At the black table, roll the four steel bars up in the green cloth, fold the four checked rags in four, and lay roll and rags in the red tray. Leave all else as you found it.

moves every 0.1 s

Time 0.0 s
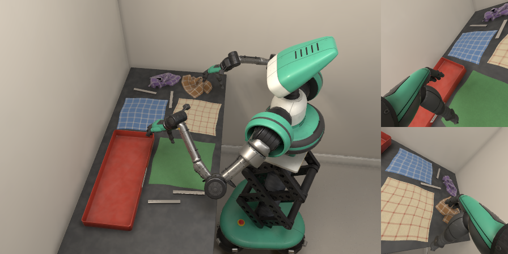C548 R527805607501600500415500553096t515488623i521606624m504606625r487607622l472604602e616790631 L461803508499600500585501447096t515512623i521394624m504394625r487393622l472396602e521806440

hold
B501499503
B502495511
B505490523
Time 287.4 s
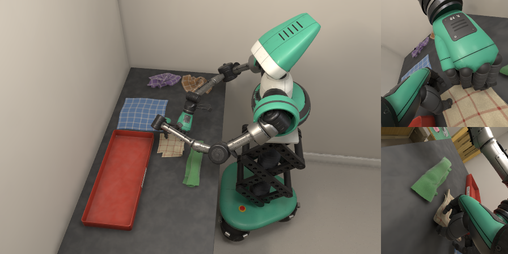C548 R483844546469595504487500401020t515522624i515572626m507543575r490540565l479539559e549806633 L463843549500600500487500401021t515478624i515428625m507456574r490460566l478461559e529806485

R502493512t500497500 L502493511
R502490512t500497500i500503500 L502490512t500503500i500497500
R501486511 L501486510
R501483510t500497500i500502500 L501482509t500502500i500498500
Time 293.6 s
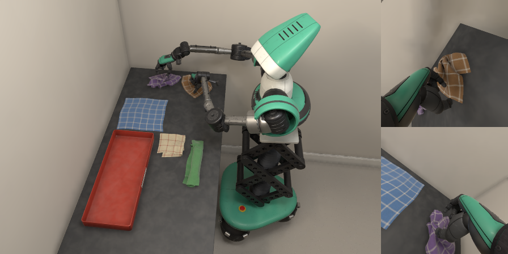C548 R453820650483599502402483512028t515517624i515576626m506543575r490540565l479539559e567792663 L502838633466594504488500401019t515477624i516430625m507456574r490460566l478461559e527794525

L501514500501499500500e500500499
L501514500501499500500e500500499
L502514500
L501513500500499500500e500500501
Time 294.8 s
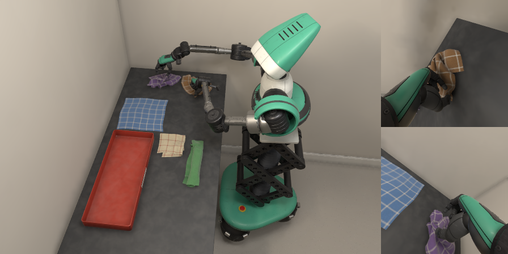C548 R453820650483599502402483512028t515517624i515576626m506543575r490540565l479539559e567792663 L502846634466594505491502400004t515467622i516440623m507456571r490460563l479461556e527794525

Lt501498500i500501500m500500497r500500497
Lm500500497r500500497l500499498
Lm500500497r500500497l500499498
Lt501499500m500500497r500499498
Lt501495499i500504499l500499498
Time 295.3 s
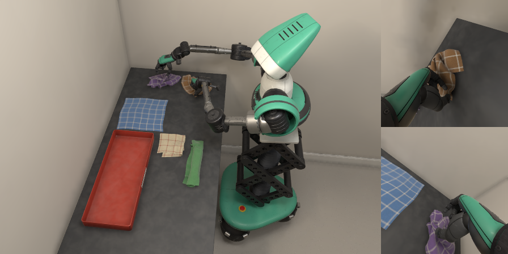C548 R453820650483599502402483512028t515517624i515576626m506543575r490540565l479539559e567792663 L503846634466594505491502400002t515466623i516440623m507456566r490459558l479459553e527794525

Lt501493499i500506499m500499498r500499499
Lt502487496i501512496r500499499
Lt503484494i503515494
Lt502485494i502514494m500500499r499499499
Lt502487495i502513495l500500499
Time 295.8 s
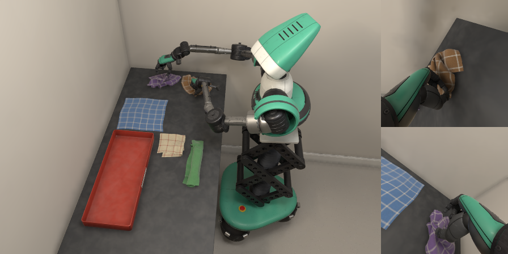C548 R453820650483599502402483512028t515517624i515576626m506543575r490540565l479539559e567792663 L502846633466594505491502400000t515460621i517446622m507455564r490458557l478459552e527794525

Lt502488496i502512496r500499499
Lt502490497i502510497r500499499
Lt501493498i501507498
Lt501495499i501504499m500499499l500499500
Lt501498500i500502500
Lt501500500i500500501m500500501l501500501
Lm500501502r500501501
Lt500500501i499498501m500501504r500501502l501501502
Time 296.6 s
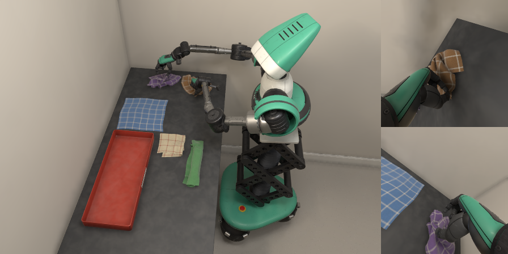C548 R453820650483599502402483512028t515517624i515576626m506543575r490540565l479539559e567792663 L503846633466594505490502400000t515461623i517446624m507455563r490457556l478458551e527794524

Lt500501501m500501504r500501503l501501503
L499502500t500496499i500501499r500501503
Lt501491497i501507497r500500501
Lt502489496i502510496m500499498r500499498l500500499
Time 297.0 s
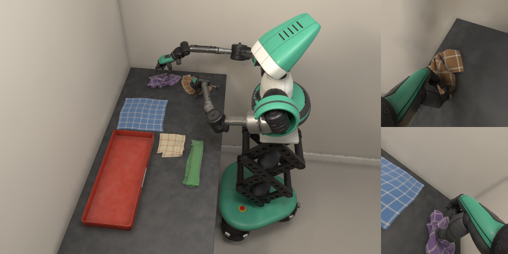C548 R453820650483599502402483512028t515517624i515576626m506543575r490540565l479539559e567792663 L503846634466594505490502400000t515460623i517446624m507456567r490459560l479459554e527794525

Lm500500497l500500498
Lr500499497
Lt501491497m500499498l500499498
hold
Lm500499498
